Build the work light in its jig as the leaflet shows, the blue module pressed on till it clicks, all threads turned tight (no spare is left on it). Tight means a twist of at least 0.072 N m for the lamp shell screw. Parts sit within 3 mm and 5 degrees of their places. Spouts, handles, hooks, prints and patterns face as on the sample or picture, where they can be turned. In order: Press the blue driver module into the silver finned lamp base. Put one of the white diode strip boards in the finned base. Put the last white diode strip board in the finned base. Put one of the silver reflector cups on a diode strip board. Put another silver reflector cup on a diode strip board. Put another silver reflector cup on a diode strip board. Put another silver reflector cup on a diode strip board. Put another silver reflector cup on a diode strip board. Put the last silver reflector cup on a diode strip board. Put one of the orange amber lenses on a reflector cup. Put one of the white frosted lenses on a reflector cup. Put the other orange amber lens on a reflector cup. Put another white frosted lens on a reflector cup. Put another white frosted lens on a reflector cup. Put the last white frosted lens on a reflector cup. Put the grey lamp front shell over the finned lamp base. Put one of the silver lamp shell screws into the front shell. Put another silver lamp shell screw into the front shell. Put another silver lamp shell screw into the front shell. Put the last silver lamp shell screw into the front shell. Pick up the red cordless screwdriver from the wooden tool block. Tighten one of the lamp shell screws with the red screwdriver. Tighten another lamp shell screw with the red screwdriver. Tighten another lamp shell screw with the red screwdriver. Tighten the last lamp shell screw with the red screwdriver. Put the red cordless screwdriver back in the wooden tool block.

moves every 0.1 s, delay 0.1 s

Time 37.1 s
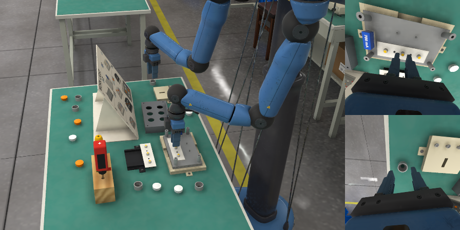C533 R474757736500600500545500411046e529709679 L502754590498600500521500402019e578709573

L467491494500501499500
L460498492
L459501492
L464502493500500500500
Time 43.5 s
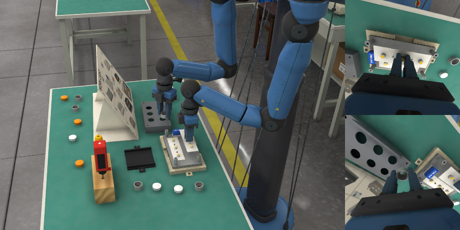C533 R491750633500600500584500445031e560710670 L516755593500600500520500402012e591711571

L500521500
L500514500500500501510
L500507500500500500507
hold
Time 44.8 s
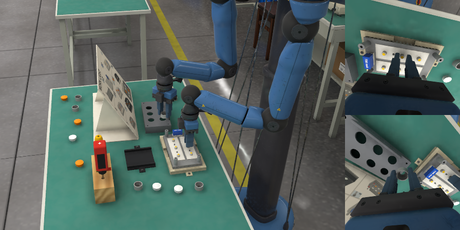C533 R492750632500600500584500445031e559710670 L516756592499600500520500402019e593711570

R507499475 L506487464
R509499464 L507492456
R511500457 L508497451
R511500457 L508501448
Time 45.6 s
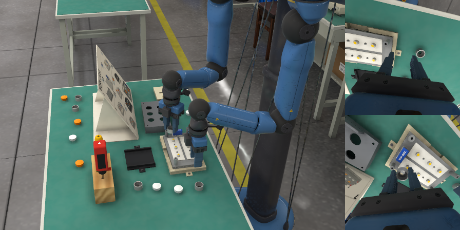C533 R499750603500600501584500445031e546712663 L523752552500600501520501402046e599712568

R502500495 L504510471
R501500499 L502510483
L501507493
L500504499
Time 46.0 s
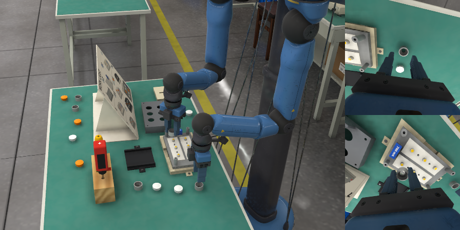C533 R500750601500600500584500445031e546712663 L525757541500600501520501402046e599712568

L500501500
hold
hold
hold
R501504502 L500504500
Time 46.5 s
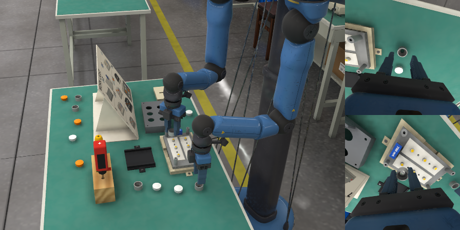C533 R500750601500600500584500445031e546712663 L525757541500600500520500402046e599712568

R503509505 L500509501500500499500
R503517505499500501500 L501518501
R502523503 L501524500
R501520502 L501520500
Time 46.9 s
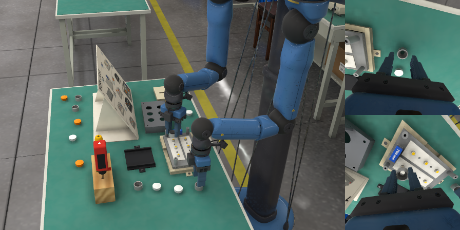C533 R501755603499600500584500445031e548712666 L525763541501600500520500402046e599712569

R501513501 L500511500
R500506500 L500505500
hold
hold
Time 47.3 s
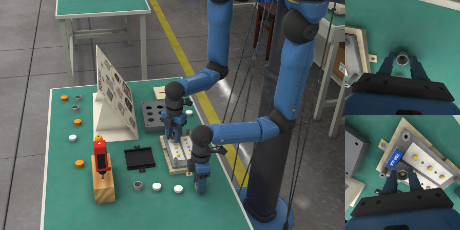C533 R501760603499600500584500445031e549711667 L525768541501600500520500402046e600712569

R500500500500500500510 L500499500500500500483
R500500500500500500507
L500500500
hold
hold
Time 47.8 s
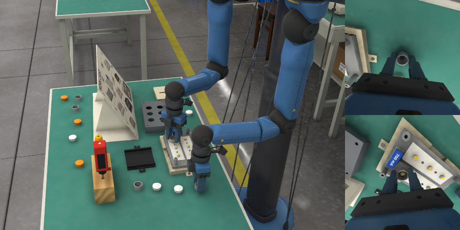C533 R501760603499600500584500445038e549711667 L525768541501600500520500402031e600712569

hold
R500499500 L500499500500500500496
R500492500 L500495500
R499485499 L500489501
R495482496 L500484502
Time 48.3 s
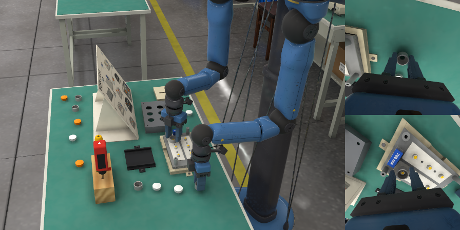C533 R501757603499600499584500445038e548711666 L525765541500600500520500402031e600712569

R489482493500499500508 L499480504
R477487487500498500500 L497475511
R466492480500496500500 L496473520
R460496478501495500500 L494477531
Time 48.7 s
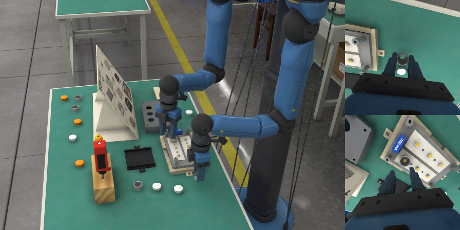C533 R491751597499600499586500448046e541712657 L524755547500600500520500402031e599712568

R458499478500495500500 L492483539
R455499479500495500500 L491489544
R453499480500495500500 L491494546
R451499482500495501500 L492498543
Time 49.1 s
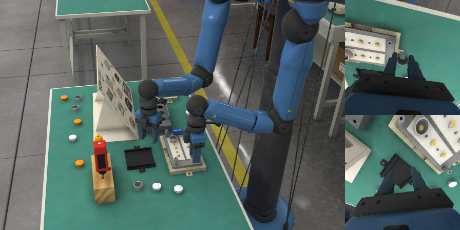C533 R471751587500600500589500455046e526708643 L520749565501600499520499402031e597712568

R449499484500495501500 L492500538
R448499487500495500500 L494501530
R449500490499494500500 L496501522
R451502492499495501500 L497500513
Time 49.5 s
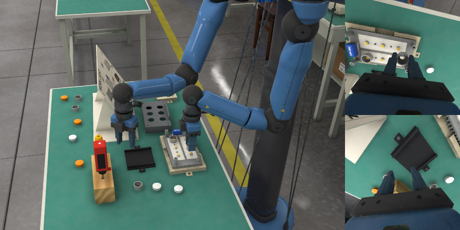C533 R448751581501600500593499463046e509699632 L517749579501600500520500402031e593712569

R457506494500496501500 L499500506
R469511496500496501500 L500500502
R482514498500497501500
R492511499
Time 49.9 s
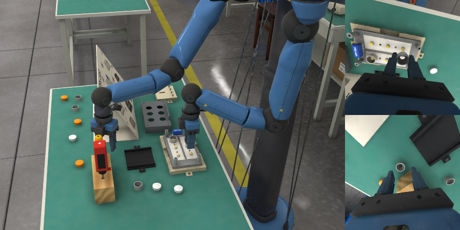C533 R434755579500600500595500468046e498691627 L517749580501600500520500402031e593711569

R498505500
hold
R501501500
hold
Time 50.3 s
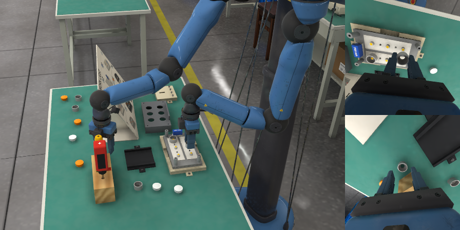C533 R433757579500600500595500468046e498690627 L517749580501600500520500402031e593711569

hold
hold
R500504501 L503504500
R501510501 L506509501
R501518500 L505517501
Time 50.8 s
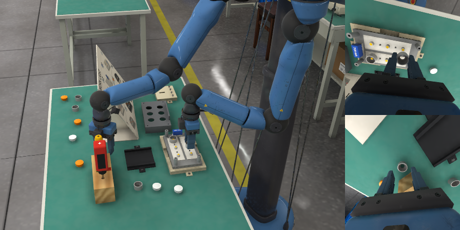C533 R433758579500600500595500468046e497690627 L518751580501600500520500402031e594712569

R500524500500499500500 L503523501
R500521500 L502520500500500501500
R500513500 L501513500
R500505500 L500506500
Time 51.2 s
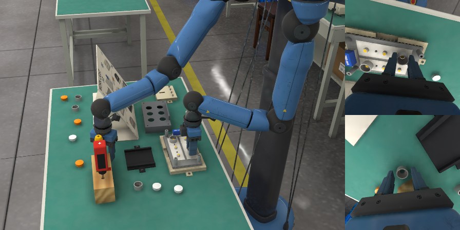C533 R433767579500600500595500469046e496688625 L519759581500600500520500402031e597712569

hold
hold
R500500500500500500482 L500500500500500500510
L500500500500500500507
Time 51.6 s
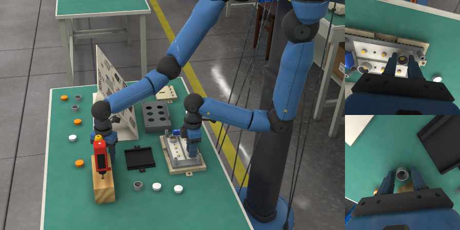C533 R434768579500600500595500469046e496688625 L519760581500600500520500402031e597712569

hold
hold
hold
hold
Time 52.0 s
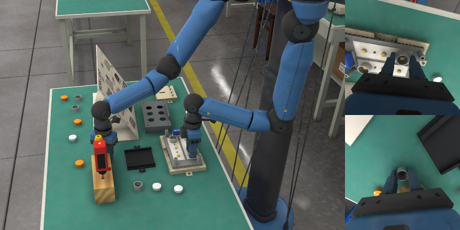C533 R433768579500600500595500469031e496688625 L519760581500600500520500402038e597712569

R500499500500500500497 L500499500
R500500500500500500497 L500492500
R500500500 L499485500
L495483496
R500498500 L489484491500500500508
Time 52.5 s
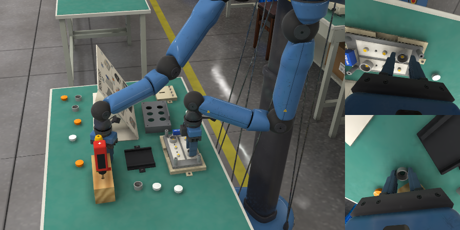C533 R433768579500600500595500469031e496688625 L518756580500600500520500402038e596712569

R500494500 L478488483
R501489500 L468492476
R502483501500501500500 L463495472
R505477501 L461498470
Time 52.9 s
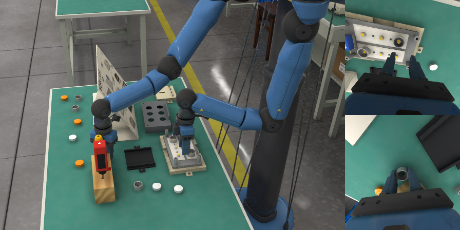C533 R434764579500600500595500469031e497690626 L507751572500600500520500402046e583710569

R517473502500502500500 L460500469
R529472504500504500500 L459500468
R539477506500504499500 L458501468
R545485507500504499500 L458502468
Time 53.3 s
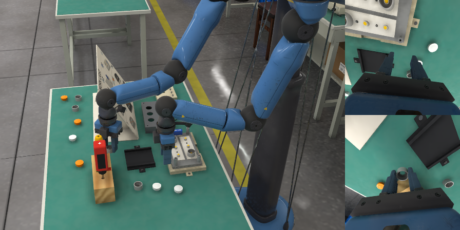C533 R443753581499600499594501465031e508698632 L489751557500600500520500402046e565705565

R549492507500504499500 L459504469
R551497507500504499500 L463507472
R552500507501505500500 L472509479
R554500507501505500500 L481510486
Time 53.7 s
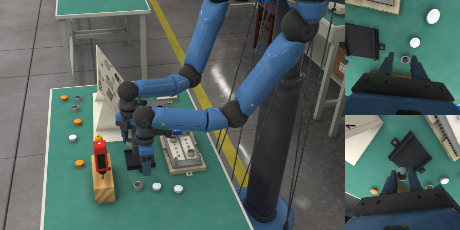C533 R464749584499600499591500459031e523706640 L472754544500600500520500402046e549696559

R555500508500505499500 L490508493
R555501508500505499500 L497505498
R554501508500505499500 L500502500
R553500508500504499500
